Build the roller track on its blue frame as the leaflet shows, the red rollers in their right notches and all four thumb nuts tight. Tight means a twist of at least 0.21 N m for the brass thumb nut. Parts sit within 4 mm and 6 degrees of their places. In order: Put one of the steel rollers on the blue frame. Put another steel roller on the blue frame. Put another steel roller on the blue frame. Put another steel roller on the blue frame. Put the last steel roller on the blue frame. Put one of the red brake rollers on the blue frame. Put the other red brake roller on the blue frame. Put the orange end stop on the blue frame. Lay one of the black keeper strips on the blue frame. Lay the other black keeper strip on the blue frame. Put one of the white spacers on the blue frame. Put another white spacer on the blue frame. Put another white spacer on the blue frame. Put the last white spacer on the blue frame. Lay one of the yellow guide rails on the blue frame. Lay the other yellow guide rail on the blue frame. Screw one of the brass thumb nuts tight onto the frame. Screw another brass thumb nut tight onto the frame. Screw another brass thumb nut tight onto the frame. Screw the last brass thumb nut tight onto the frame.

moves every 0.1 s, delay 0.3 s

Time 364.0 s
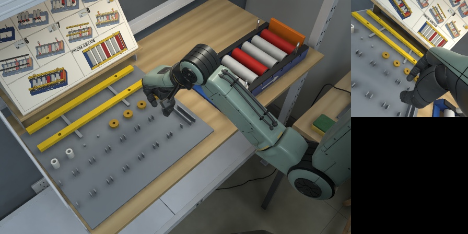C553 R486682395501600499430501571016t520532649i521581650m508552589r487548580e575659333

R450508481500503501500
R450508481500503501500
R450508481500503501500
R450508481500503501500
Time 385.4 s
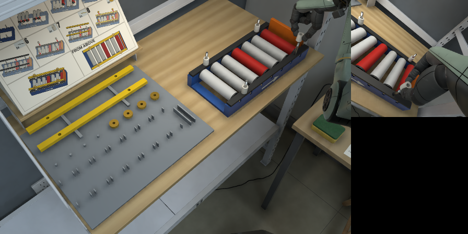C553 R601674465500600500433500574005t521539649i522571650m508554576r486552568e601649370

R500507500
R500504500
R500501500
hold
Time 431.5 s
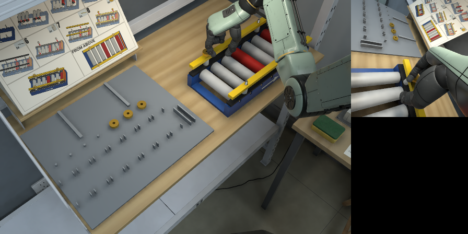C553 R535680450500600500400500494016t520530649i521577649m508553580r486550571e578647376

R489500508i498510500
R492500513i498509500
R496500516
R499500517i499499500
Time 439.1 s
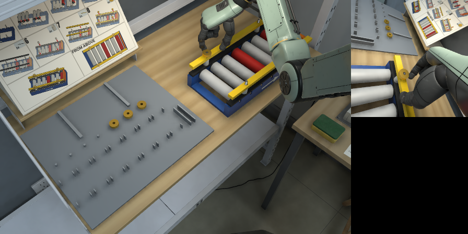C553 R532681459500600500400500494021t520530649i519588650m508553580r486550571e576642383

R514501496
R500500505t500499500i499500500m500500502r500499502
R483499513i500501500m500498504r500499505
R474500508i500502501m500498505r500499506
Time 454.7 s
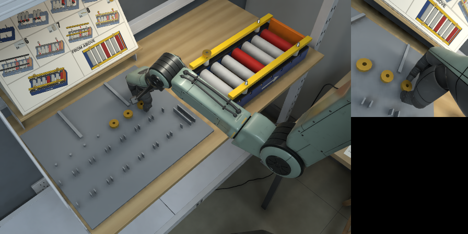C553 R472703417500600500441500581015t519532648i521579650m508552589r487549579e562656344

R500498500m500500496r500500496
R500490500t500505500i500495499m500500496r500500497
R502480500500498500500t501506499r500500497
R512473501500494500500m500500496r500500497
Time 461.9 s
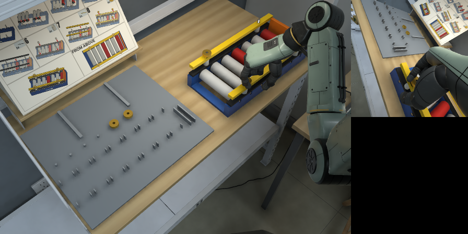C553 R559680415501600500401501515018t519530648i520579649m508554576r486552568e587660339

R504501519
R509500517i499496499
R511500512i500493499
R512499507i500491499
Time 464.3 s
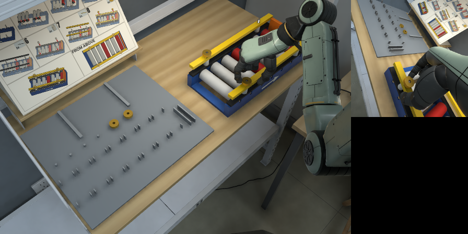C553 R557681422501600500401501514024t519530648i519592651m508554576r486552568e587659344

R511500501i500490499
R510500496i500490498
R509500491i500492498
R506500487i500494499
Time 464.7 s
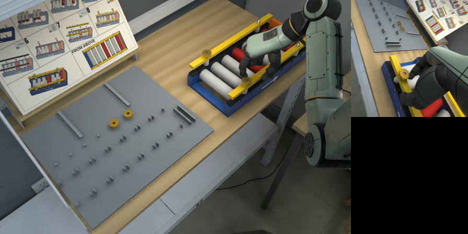C553 R561681425501600500401501515022t519529648i519587650m508554576r486552568e587658348

R502500485
R498500485i499500500
R495501485i498503500
R492501488i498505501
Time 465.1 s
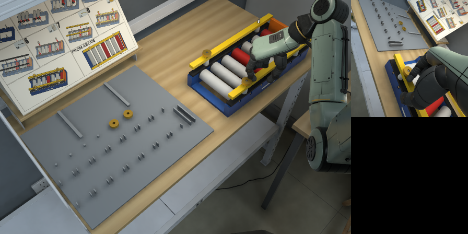C553 R564680422501600500401500515017t519530648i521576649m508554576r486552568e588659345

R490501491i498507501
R490500496i498508501
R489500500i497509501
R490500506i497509501
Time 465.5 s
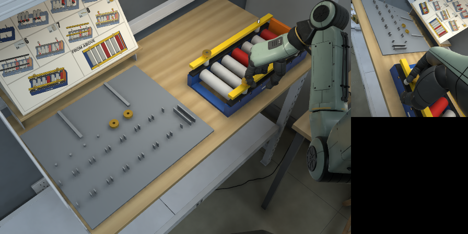C553 R562681416501600500401501515016t519530648i521575648m508554576r486552568e587659340

R492500511i497509502
R496500515i497508501
R499500518i498507501
R502501513i499500500
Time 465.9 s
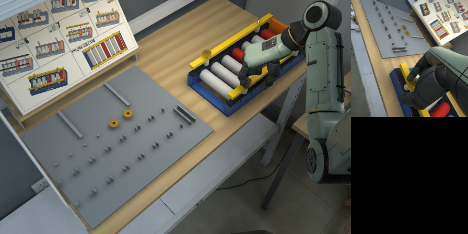C553 R557681416501600499401501514018t519530648i520580649m508554576r486552568e587660339

R503500506i499496500
Ri500493499
Ri500491499
R502500501i500489498
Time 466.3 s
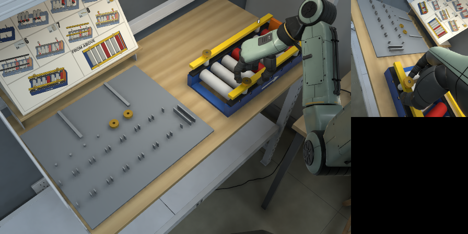C553 R556681421501600499401501514024t519530648i519591651m508554576r486552568e587659344

R504500506i501488498
R508500511i501487498
R512500511i501486498
R514499507i501486498
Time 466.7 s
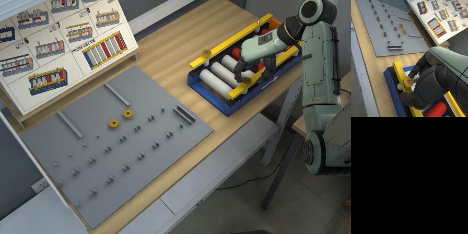C553 R556681421501600500401501515023t519529648i519590650m508554576r486552568e587659344

R513499502i501486497
R511500496
R509500491
R506499489t500499500i499504501m500499503r500498503
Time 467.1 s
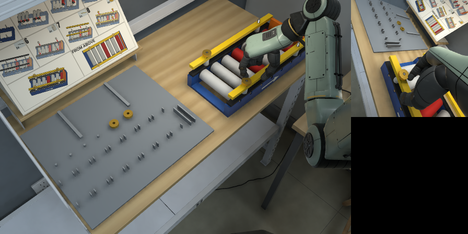C553 R561681426501600500401501515019t519529648i520581650m508554576r486552568e587658347

R502500488i499508502m500500505r500497507
R499500487i499508502m500499504r500497508
R496501486i499509502
R493501486i499509502m500500503r500500502
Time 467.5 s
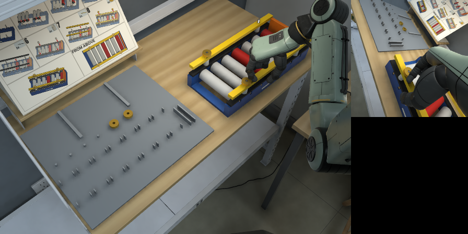C553 R564680422501600500401501515016t519529648i521576648m508553578r487551570e588659345

R493501486i499510502
R495501488m500500503
R490501494i499504500m500499504r500500501
R484500501i500498499m500499504r500500502
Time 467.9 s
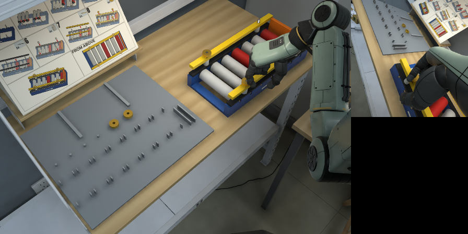C553 R563680416501600500401501515019t519529648i521580650m508552582r487549576e587659340

R483500508i500497499m500500503r500500503
R485500513i500497500m500500503
R490500517m500501502
R495501518m500501502
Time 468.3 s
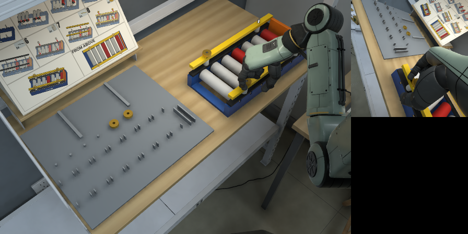C553 R557681414501600500401501515021t519528648i520586650m508551586r487549578e587660337

R498502512
R500502504
hold
hold
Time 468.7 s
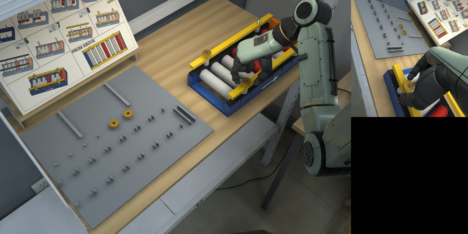C553 R553681421501600500401501515021t519528648i520584650m508552589r487549579e586659343

hold
hold
R503499489
R506497479
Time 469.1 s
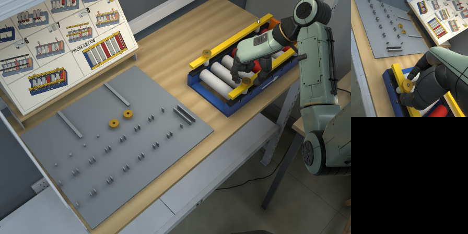C553 R553681421501600500401501515021t519528648i520584650m508552589r487549579e586659344

R508497488
R508499503
R505500513
R502501516
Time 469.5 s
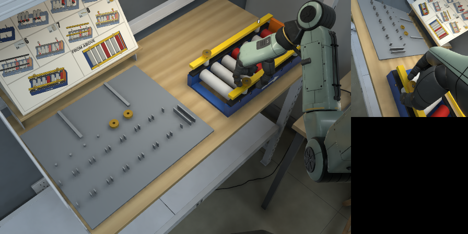C553 R555681416501600500401501515021t519528648i520585650m508552589r487549579e586659340

R504501517
R508500515i499493499
R510500512i500490498
R509500508i501489498
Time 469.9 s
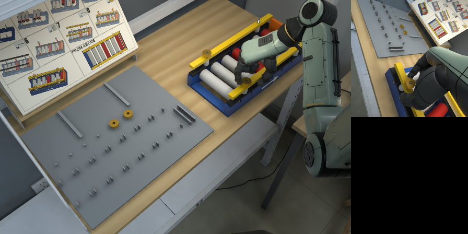C553 R556681420501600500401501514024t519528648i520590651m508553589r487549579e587659343

R501500507i501489498
R492500505i501491498
R487499498i500496499
R487500491i500503501
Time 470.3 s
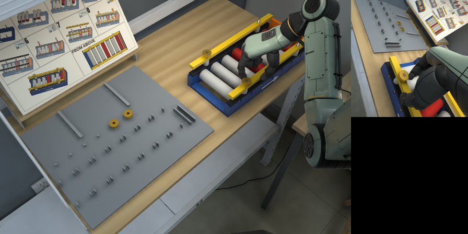C553 R559681426501600500401501515021t519528648i520584650m508552589r487549579e587658347

R490502488t501500500i499505501
R495503488i499504501
R498502493
hold
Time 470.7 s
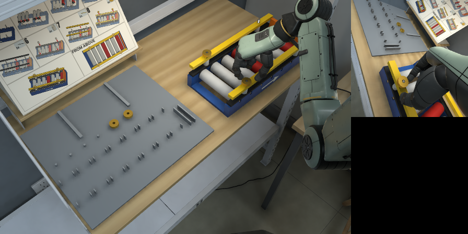C553 R554681424501600500401501515019t519528648i520581649m508552589r487549579e586658347

hold
R500500501500495500500
R500500500500490500500
R500500500499489500500
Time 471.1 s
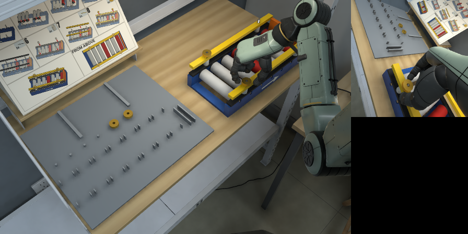C553 R553682421501600500401501515021t519528648i520584650m508553589r487549579e586659344

R500500500499489500500
R500499500500493500500
hold
hold
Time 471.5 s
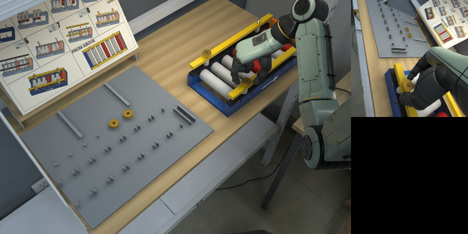C553 R553682421501600500400501501021t520528648i520584650m508553589r487549579e586658347

hold
Rt500501500i500499500
Rt500504500i501496500
Ri501495500
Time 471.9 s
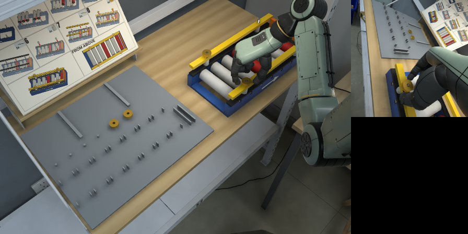C553 R553681421501600500400501497021t520528648i520584650m508553589r487549579e586658349

Rt500504500
Ri500496500
Rt500503500i499500500
hold
Rt500503501i500501500
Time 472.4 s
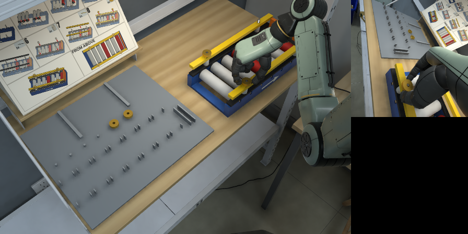C553 R553681421501600500400501497014t520533648i521579650m508553589r487549579e586658349

Rt500504499i501493498
Rt501515496i503482495m500500497r500500497
Rt502525491i504472491m500500496
Rt503527490i505471490m500500496r500500496
R501500500500502500500t503528490m500500496r500500497
R501500500500512500500i505471489m500500496r500500497
R500500500500522500500m500500496r500500497
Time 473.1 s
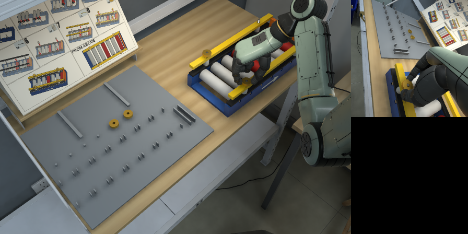C553 R553681421501600500400501497010t520536648i521577650m508553587r487549577e586658349

R500500500501524500500m500500496r500501497
R501500500501523500500
R501500501500522500500m500500497r500501497
R500500501500521500500t505528490m500500497r500501497
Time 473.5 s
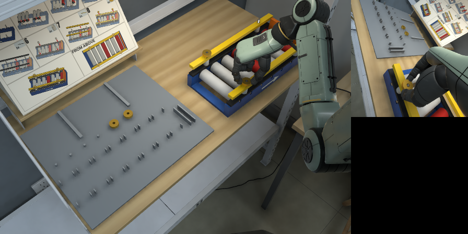C553 R553681421501600499401501515009t519536648i521577650m508553582r487549573e586659344

R501500500501519500500
R501500500501518500500i505472489m500501498r500501498
R500500501501517499500
R501500501500516499500
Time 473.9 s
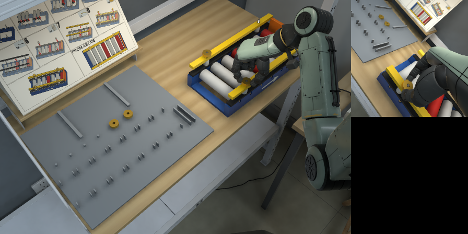C553 R553681421500600499412501547009t518536648i521576650m508553578r486550569e586660334

R501500501500515500500
R501500501501514500500
R501500501501513500500t507529489
R501500501500513500500
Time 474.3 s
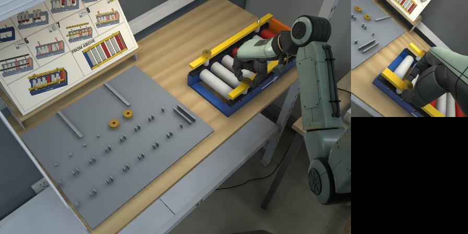C553 R553681421501600499427501568010t518536648i521576650m508554576r486551567e586660328

R501500501500513500500
R501500501500512499500
R501500500500511499500t508529490i504473490
R501500501501511500500
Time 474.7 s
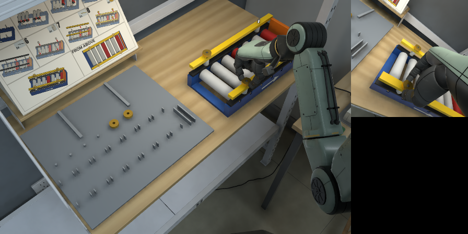C553 R553681421500600499442501581010t517536648i521576650m508554576r486551567e587660323

R501500501500511500500
R501500500500511500500
R501500501500511500500t510529489
R501500501500510499500
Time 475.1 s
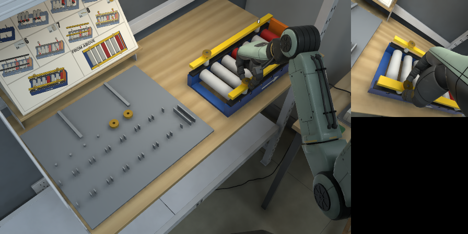C553 R553682421500600500457500590010t517536648i521576650m508554576r486551567e588660320

R501500500500510499500
R501500500500510500500
R501500500500507500500
hold
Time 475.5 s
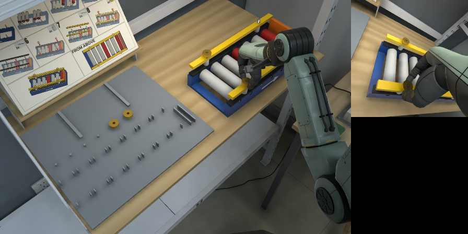C553 R553681421500600500471500596010t517535648i521576650m508554576r486551567e588660319

Rt511530489
hold
hold
R501500500500505500500
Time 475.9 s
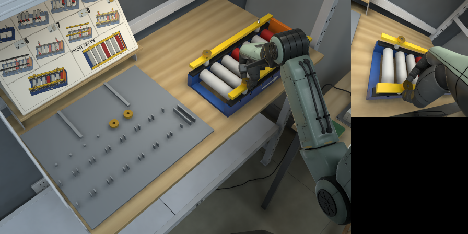C553 R553681421500600500480500598010t517536648i521576650m508554576r486551567e589660319

R501500500500509500500t512530489i504474490
R501500500500510500500
R501500500500510500500
R501500500500510500500
R500500500500510499500
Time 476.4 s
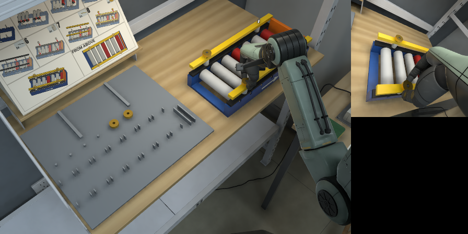C553 R553681421500600500487500599010t517536648i521576650m508554576r486551567e589660319

R500500500500510499500t513530489
R501500500500510500500
R501500500500510500500
R500500500500510500500
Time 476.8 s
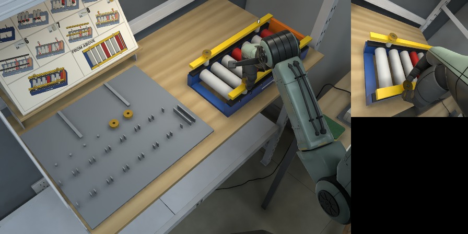C553 R553681421501600500501500600010t516535648i521576650m508554576r486551567e589660320

R500500500499510500500
R500500500499509500500t514530489
R501500500500506500500
hold
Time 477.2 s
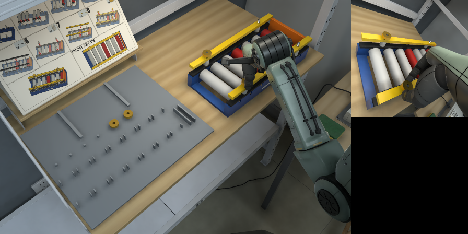C553 R553682421500600500514500599010t516535648i521576650m508554576r486551567e589660321

Rt516531489i504475491
hold
R500500500
hold
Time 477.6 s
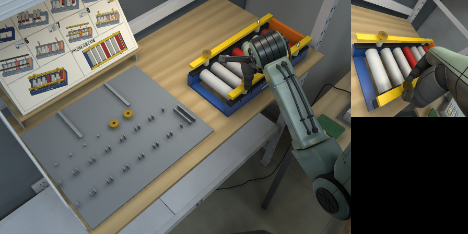C553 R553681421500600500520500598011t517535648i521576650m508554576r486551567e588660322

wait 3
R500501499t508516496i501487496
Rt499500500i500499500
Rt500499500i500501500
hold
Rt502499500
Rt501499500i499500500
Rt501495500i499504500m500500501r500500501
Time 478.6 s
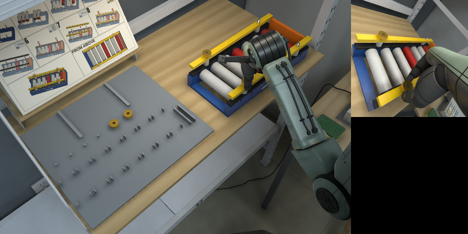C553 R553681421501600500521500598014t516533648i521578650m508554576r486551567e588660322

Rt502494500i499507500m500499506r500498506
Rt502496500i499507500m500499509r500499506
Rt501499500m500498509r500499507
R500499501500493500500i500499500m500500503r500499506
R500499501500480500500m500500503r500499505
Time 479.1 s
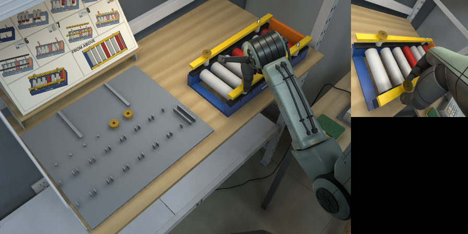C553 R553682421501600500521500598021t518528648i520583650m508553580r487550571e588660322

R500500500500471500500m499500503r500499503
R500499500500468500500
R501499500500468500500m500501502r500500501
R501500500500468501500m500501502
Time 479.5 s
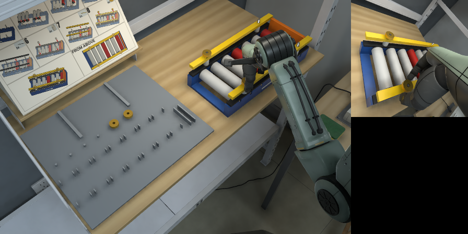C553 R553682421501600499501501600021t519528648i520584650m508552586r487549578e589660320

R500500500500468501500
R500500501499467500500
R500500501499465500500
R500500501500472501500
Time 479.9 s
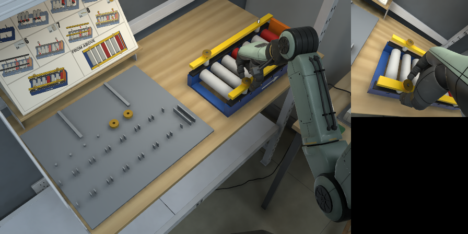C553 R553682421501600500454501589021t519528648i520584650m508552589r487549580e588660320

R500499500500486501500
hold
R500500499
hold
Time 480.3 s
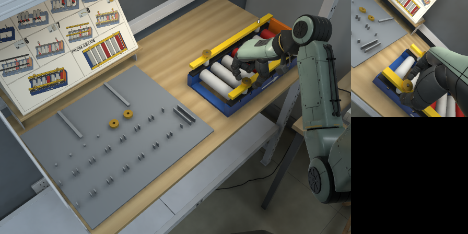C553 R553682422501600501420500560021t519528648i520584650m508552589r487549580e586660329

Rt500503500i500497500
Rt500504500i500495500
Rt500504500
Rt500504500i500495500
